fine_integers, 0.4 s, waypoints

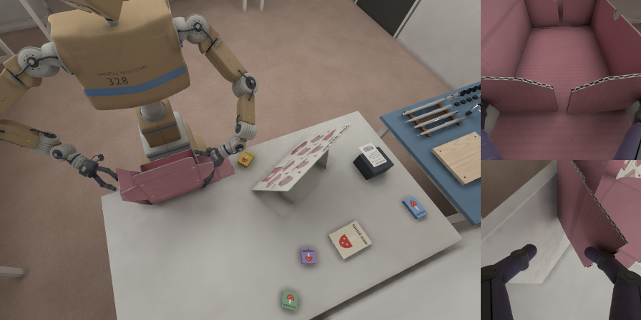R 360 -232 83, 69 61 -38, -1 54 84, 60, tips 0 -39 146, 0 38 147. L 390 112 24, 3 -88 -47, -100 -3 0, 126, tips 0 95 133, 0 -92 135. Base. Camera 918 99 1023, -44 20 -88, 37 93 2
35996,-23155,8325,4604,21268,11669,6040,0,-3886,14640,0,3814,14680,38986,11186,2408,15880,-15427,9533,12610,0,9472,13269,0,-9209,13460,0,0,0

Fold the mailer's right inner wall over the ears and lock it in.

36548,-18603,11209,2998,23454,9605,6127,0,-3836,14648,0,3811,14678,39000,11225,2390,15820,-15520,9681,12599,0,9182,13375,0,-8798,13702,-24,6,-1
